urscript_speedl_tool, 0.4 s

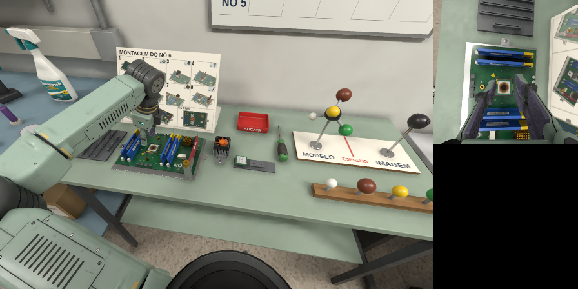R -247 451 477, -29 95 15, 12 -12 99, 36. Base. Head 9 46. Camera 528, 0 72 70, 100 0 0

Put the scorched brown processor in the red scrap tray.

speedl(in_tool([-0.003, -0.002, 0.014, 0.00, 0.00, 0.00]), a=5)
rq_move(177)
set_base([0.000, 0.000, 0.000])
set_head([0.00, 0.00])
